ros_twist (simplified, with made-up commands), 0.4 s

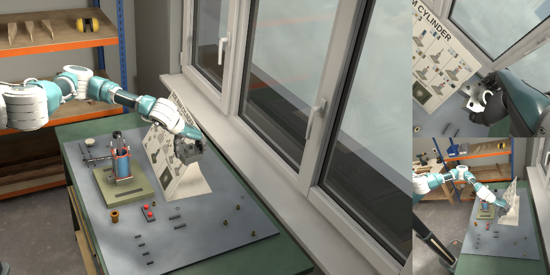R 301 -600 1060, 0 -1 -100, 48 -88 1, 64, tips 15 8 124, 21 86 125, 4 87 125, -13 87 122, -28 84 109. Base. Camera -884 -515 1920, 82 -10 -56, -9 -99 6

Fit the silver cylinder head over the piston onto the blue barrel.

twist: {linear: {x: 0.060, y: 0.124, z: 0.024}, angular: {x: 0.02, y: 0.00, z: 0.70}}
gripper: {position: 0.049}
thumb: {thumb_x: 0.000, thumb_y: 0.000, thumb_z: 0.000}
index: {index_x: 0.000, index_y: 0.000, index_z: 0.000}
middle: {middle_x: 0.000, middle_y: 0.000, middle_z: 0.000}
ring: {ring_x: 0.000, ring_y: 0.000, ring_z: 0.000}
little: {little_x: 0.000, little_y: 0.000, little_z: 0.000}
cmd_vel: {linear: {x: 0.000, y: 0.000}, angular: {z: 0.000}}
